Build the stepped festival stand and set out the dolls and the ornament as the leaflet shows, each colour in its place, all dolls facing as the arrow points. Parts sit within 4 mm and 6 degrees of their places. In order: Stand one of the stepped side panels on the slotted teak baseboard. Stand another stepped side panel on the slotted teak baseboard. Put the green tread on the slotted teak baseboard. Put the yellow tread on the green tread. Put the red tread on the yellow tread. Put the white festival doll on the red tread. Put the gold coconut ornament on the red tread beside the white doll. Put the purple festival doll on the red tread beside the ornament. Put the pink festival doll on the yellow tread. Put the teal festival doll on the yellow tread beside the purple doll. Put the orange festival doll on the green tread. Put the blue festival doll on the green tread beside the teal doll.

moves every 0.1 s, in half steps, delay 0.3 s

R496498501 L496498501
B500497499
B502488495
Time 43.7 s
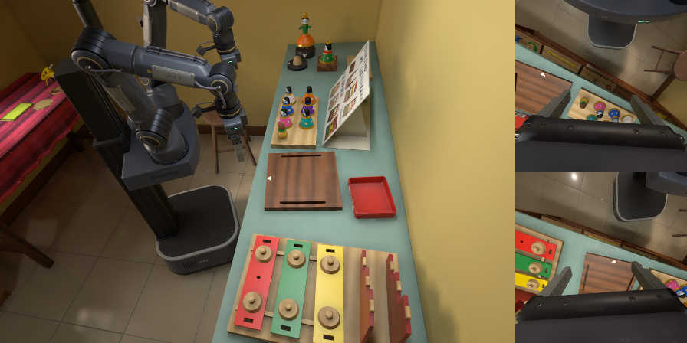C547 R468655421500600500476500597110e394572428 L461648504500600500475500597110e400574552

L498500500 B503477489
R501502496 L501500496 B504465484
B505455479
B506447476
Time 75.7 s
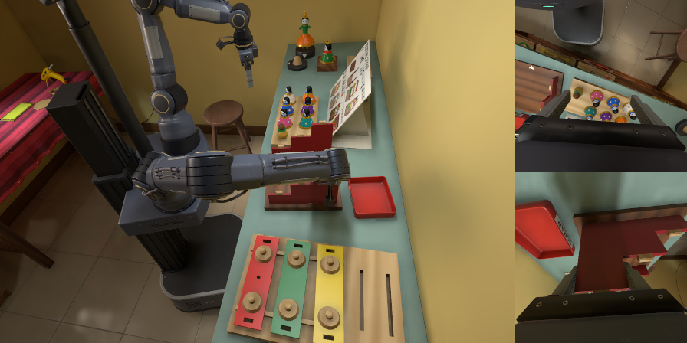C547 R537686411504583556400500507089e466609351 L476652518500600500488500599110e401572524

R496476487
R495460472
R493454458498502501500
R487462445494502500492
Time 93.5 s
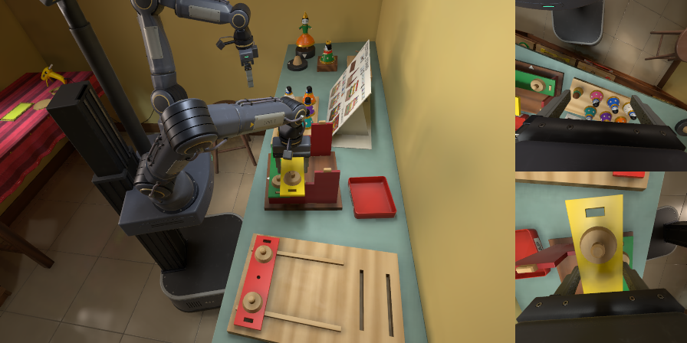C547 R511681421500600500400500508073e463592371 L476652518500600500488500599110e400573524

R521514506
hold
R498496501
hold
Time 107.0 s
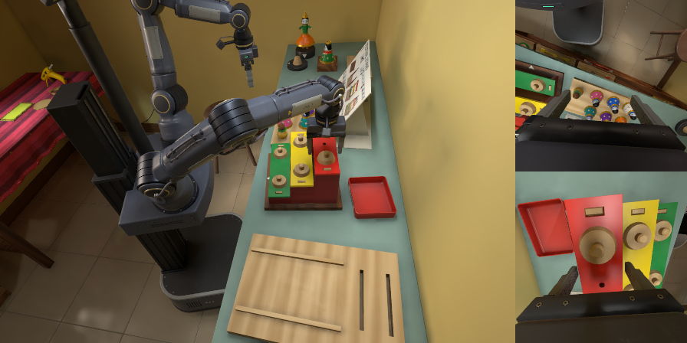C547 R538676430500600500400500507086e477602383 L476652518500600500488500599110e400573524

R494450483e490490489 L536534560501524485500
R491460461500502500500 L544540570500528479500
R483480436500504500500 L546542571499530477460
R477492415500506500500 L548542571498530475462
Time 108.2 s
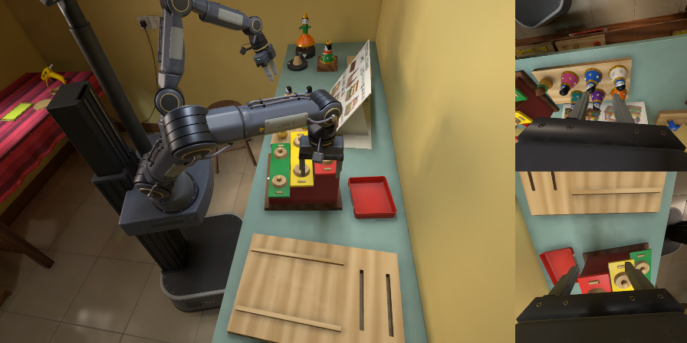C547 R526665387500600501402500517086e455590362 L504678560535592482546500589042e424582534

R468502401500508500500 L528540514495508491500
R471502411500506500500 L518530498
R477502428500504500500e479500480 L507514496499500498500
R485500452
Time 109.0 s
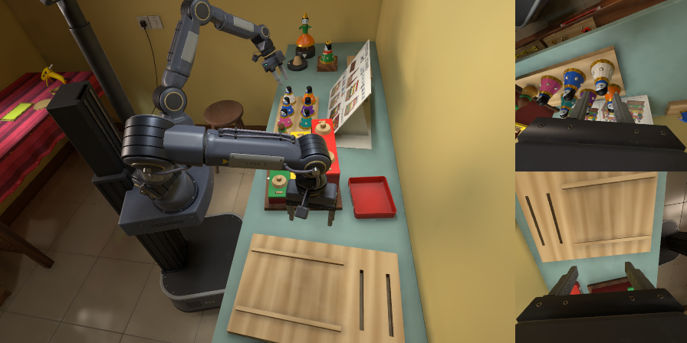C547 R518666357500600501403500525086e442587353 L511687566540588473556500583042e433593545

hold
hold
L497496499
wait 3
L503512497500506500500
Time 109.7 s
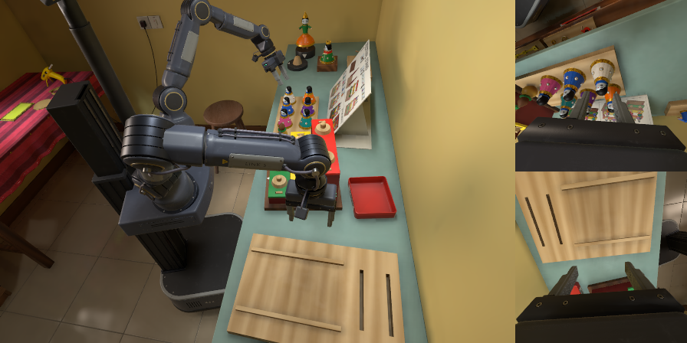C547 R518666357500600500403500525086e442587353 L511687566540588473556500583042e433593545

L511526494500510500494
L516536491500508500500
L517536488500504500500
L513532487
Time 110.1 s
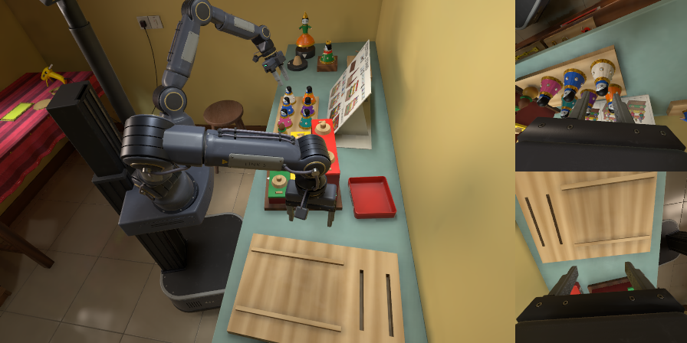C547 R518666357500600501403500525086e442587353 L512690565539588471559500581042e435595546

L508522491
L503510497
hold
hold
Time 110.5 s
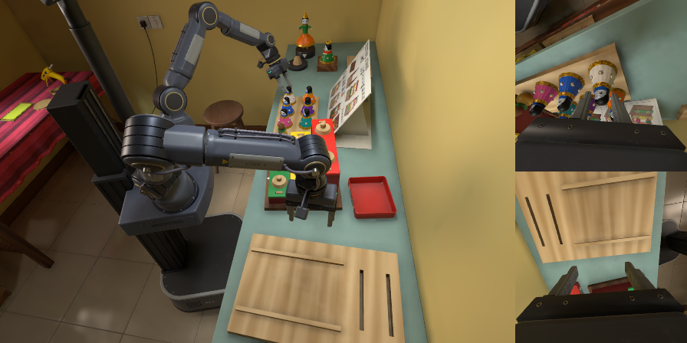C547 R518666357500600501403500525086e442587353 L516697563538588470561500579036e439599548

L497498499500500500479
hold
hold
hold
hold
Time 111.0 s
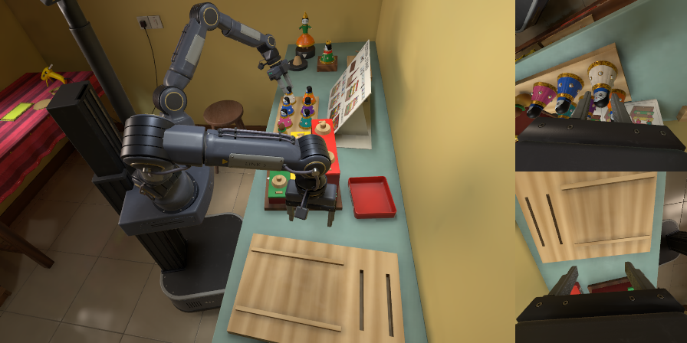C547 R518666357500600500403500525086e442587353 L516697563538588471561500579034e439599548

hold
hold
hold
hold
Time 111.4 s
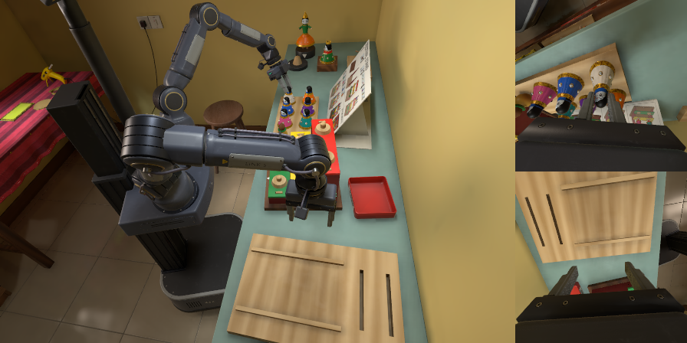C547 R518666357500600501403500525086e442587353 L516697563538588471561500579022e439599548

L501474497
L506448494
L518426477502502499500
L531420459
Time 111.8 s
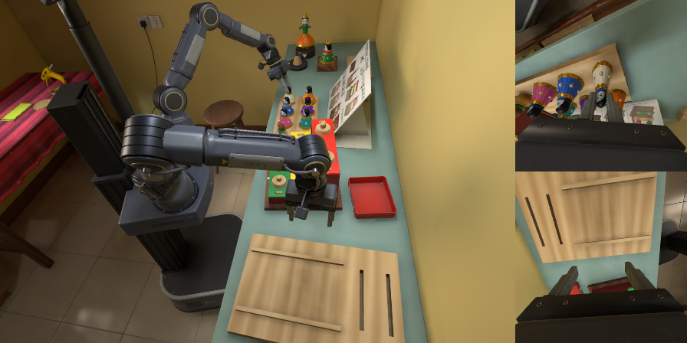C547 R518666357500600500403500525086e442587353 L516697563538588470561501579019e439599547

L537420440500502500500
L535426428500504500500
L527436415500504500500
L520446407
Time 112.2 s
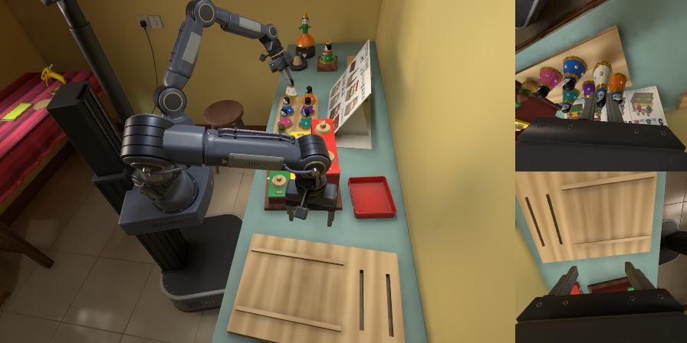C547 R518666357500600500403500525086e442587353 L521682556538588471561500579018e438592540

L513452399500504500500
L507460399
L505460393497504499500
L503462394
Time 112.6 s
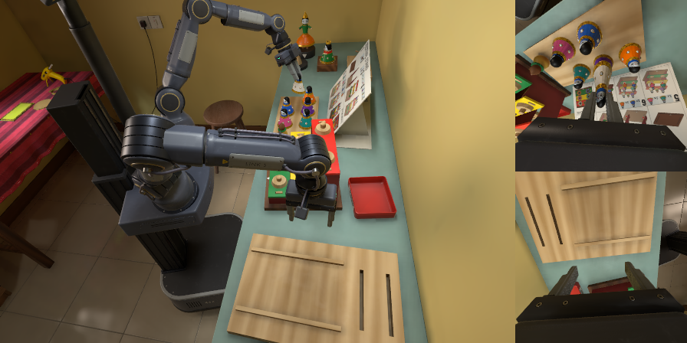C547 R518666357500600500403500525086e442587353 L527669538537588470563500578018e436586532

L504462396500504500500
L506464395500504500500e503486457
L507464397500504500500
L506462395
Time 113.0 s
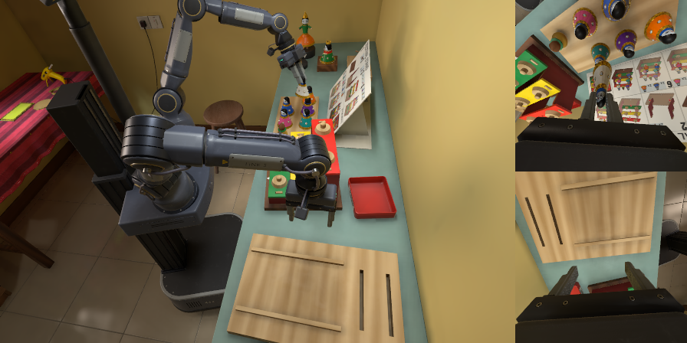C547 R518666357500600500403500525086e442587353 L529660515537588469565500576017e434581524

L506462395500504500500
L504464396
R498498501 L504466396498504501500
L506468395
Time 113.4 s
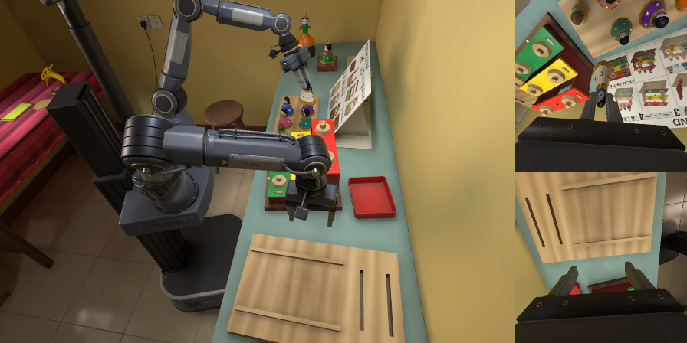C547 R518666357500600501403500525086e442587353 L531653492535588468567500574017e435579516

L506474395499504498500
L505478393
L505482391500504500500
L505488393
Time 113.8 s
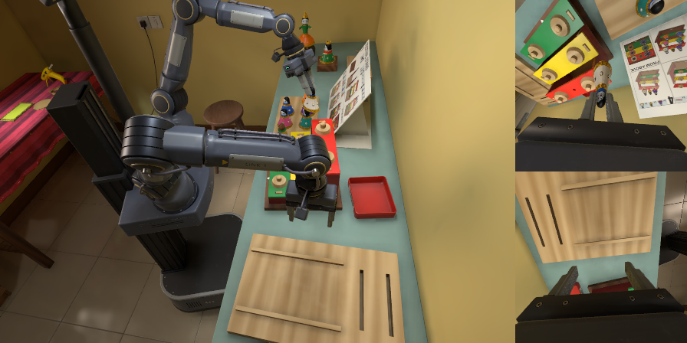C547 R518666357500600501403500525086e442587353 L533645466534588467569500572017e438579506

L507490393499504498500
L507492393
L506496395498502501500
L504502402498504501500
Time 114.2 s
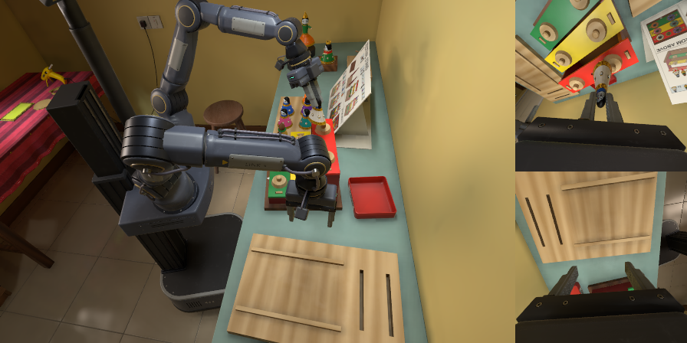C547 R518666357500600501403500525086e442587353 L535643445533588467571500571017e444582494

L504514423
L502526449
L500536475
L498536494e504506486
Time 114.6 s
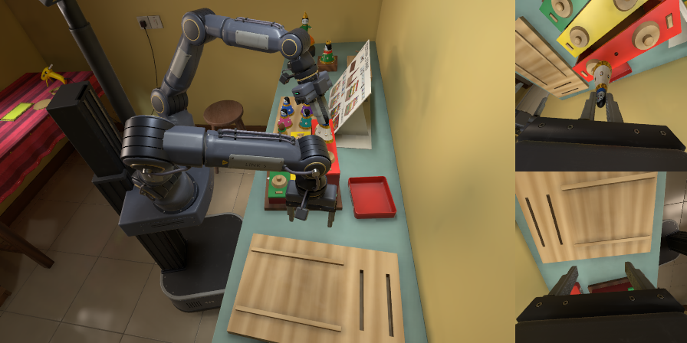C547 R518666357500600501403500525086e442587353 L537643422532588465572501569017e450588481

L497522503e499502492
Le501502497
hold
hold
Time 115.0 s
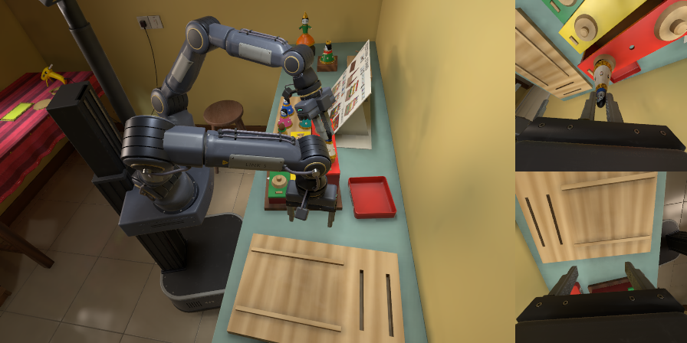C547 R518666357500600501403500525086e442587353 L537650417533588465572500569017e451589478

hold
hold
L497498505
hold
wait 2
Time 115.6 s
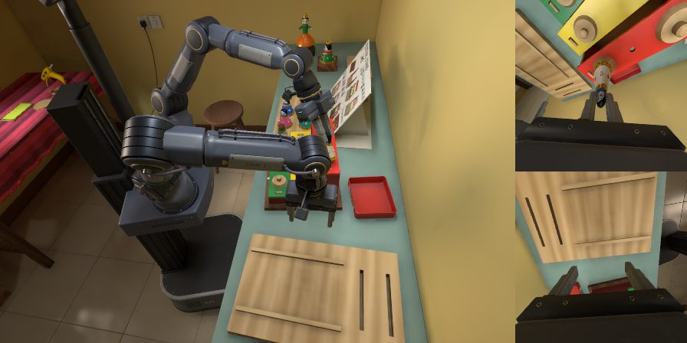C547 R518666357500600501403500525086e442587353 L537651418533588465572500569017e450589478

L499504504
L500510506
L498512507
L497508503500500500507
L496504501
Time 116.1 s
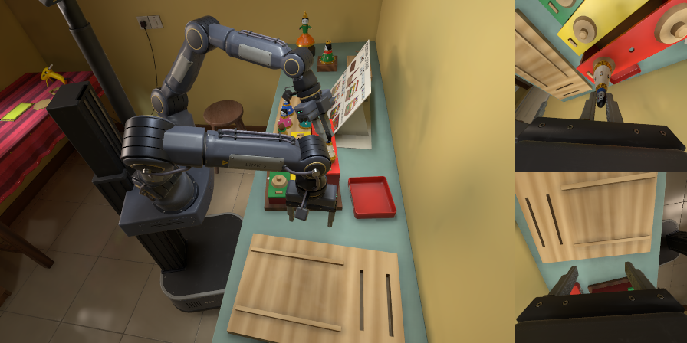C547 R518666357500600501403500525086e442587353 L537652418533588465572500569017e451589478

hold
hold
L499500503
L499504503
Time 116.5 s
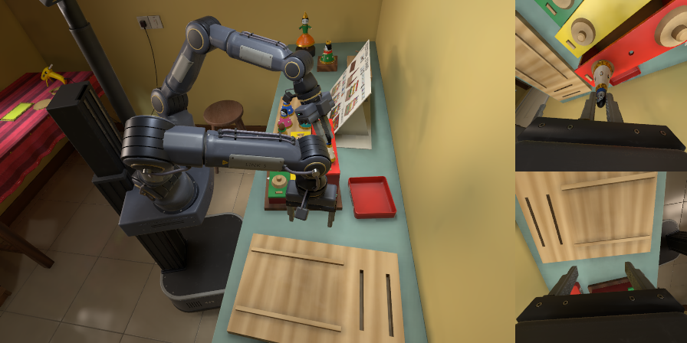C547 R518666357500600501403500525086e442587353 L537654418533588465572500569024e451589478

L499510503
L497512503500500500497
L497512503502500499517
hold
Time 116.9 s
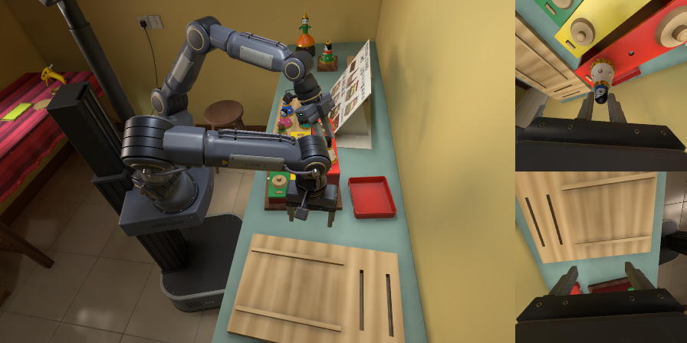C547 R518666357500600501403500525086e442587353 L538654418533588465572500569025e451590478

L498506501
hold
hold
hold
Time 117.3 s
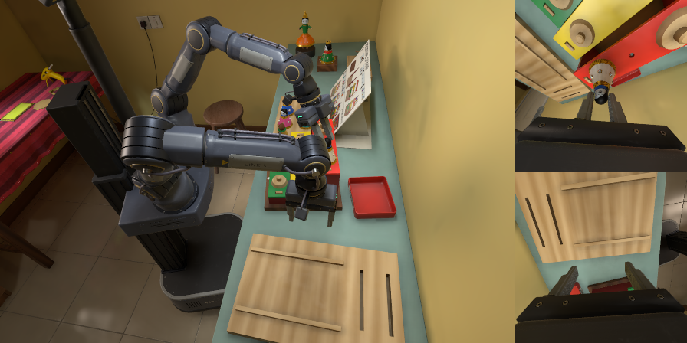C547 R518666357500600501403500525086e442587353 L537656419533588465573500569031e451590478

hold
hold
hold
L489476510
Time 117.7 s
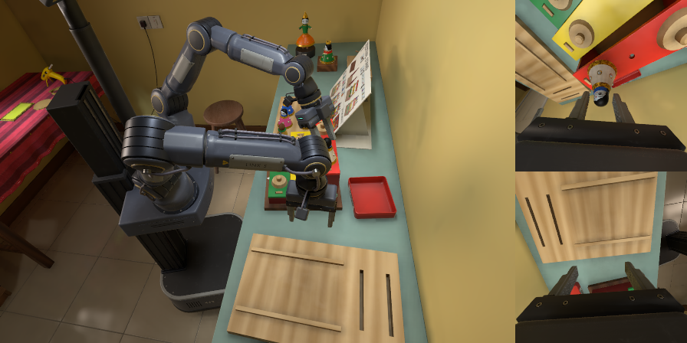C547 R518666357500600501403500525086e442587353 L537657418533588466572500569042e451590478

L481456521
L476450531
L473460540501502502500
L470488556501506502500
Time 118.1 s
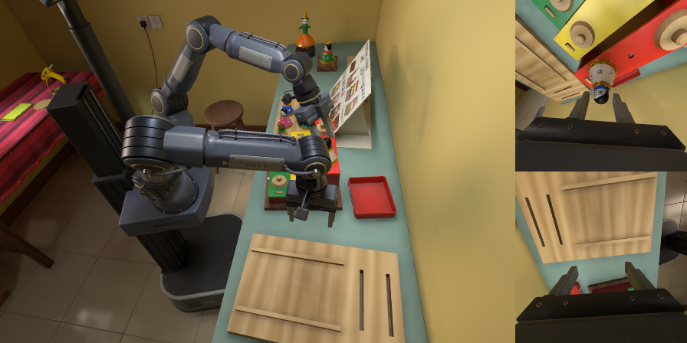C547 R518666357500600501403500525086e442587353 L536652420533588466572500569042e449587480

L467514574503508501500
L465532585503510503500
L462538590504512505500
L460542597504514505500
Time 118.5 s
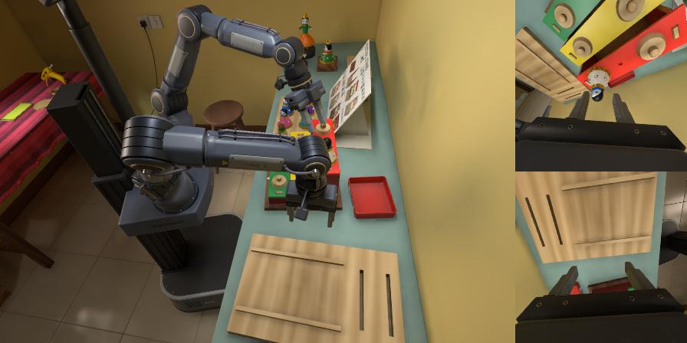C547 R518666357500600501403500525086e442587353 L530649432531589465575500566042e443582489

L460540597505514503500
L461542595505512503500
L461544595503512503500
L460544597503512503500
